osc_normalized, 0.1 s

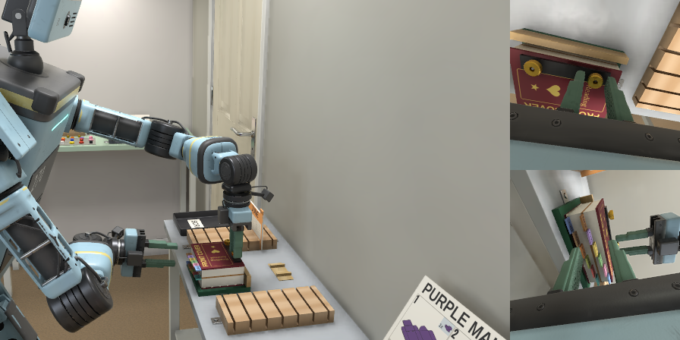R 387 81 61, 98 15 -14, 14 3 99, 36. L 546 33 93, 0 0 -100, 15 -99 0, 29. Base. Camera 411 -1245 665, 13 95 -27, 99 -12 4

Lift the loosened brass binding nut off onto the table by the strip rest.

[0.000, 0.000, 0.000, 0.000, 0.000, 0.000, 0.34, 0.000, 0.000, 0.000, 0.000, 0.000, 0.010, 0.48, 0.000, 0.000, 0.000]
